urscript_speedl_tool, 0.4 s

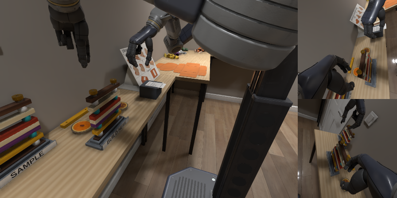R -28 142 608, 0 100 0, -90 0 -43, 34, tips 15 22 125, 24 71 125, 6 71 125, -10 40 66, -21 39 60. L -174 92 416, 0 100 1, 34 1 -94, 34, tips 15 -22 125, 24 -71 125, 6 -71 125, -10 -40 66, -21 -40 59. Base. Camera 412, 1 44 90, 100 -2 0

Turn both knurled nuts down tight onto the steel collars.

halt
